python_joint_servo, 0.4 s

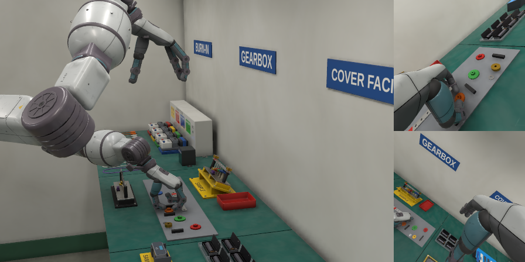R joints 112 60 -48 117 -104 104 -131, 630 -290 538, 0 0 -100, 100 0 0, 119, tips 21 -14 152, 30 130 154, 6 130 155. L joints 72 33 -65 102 36 -61 37, 729 -4 11, 1 -5 -100, -88 47 -3, 10, tips 24 -37 134, 26 -80 136, 9 -54 93. Torso joints 473. Base. Camera 266 -1655 691, 32 92 -22, 94 -34 -2
right.servo_j([1.947, 1.039, -0.833, 2.044, -1.812, 1.823, -2.291])
right.gripper.move(0.119)
right.move_thumb(0.021, -0.014, 0.152)
right.move_index(0.030, 0.130, 0.154)
right.move_middle(0.006, 0.130, 0.155)
left.servo_j([1.248, 0.574, -1.140, 1.773, 0.625, -1.071, 0.637])
left.gripper.move(0.010)
left.move_thumb(0.024, -0.037, 0.134)
left.move_index(0.026, -0.080, 0.136)
left.move_middle(0.009, -0.054, 0.093)
torso.move(0.473)
base.move(0.000, 0.000, 0.000)

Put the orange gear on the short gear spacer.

left.servo_j([1.247, 0.574, -1.140, 1.772, 0.623, -1.069, 0.637])
left.gripper.move(0.005)
left.move_thumb(0.024, -0.041, 0.133)
left.move_index(0.026, -0.074, 0.136)
left.move_middle(0.009, -0.055, 0.092)
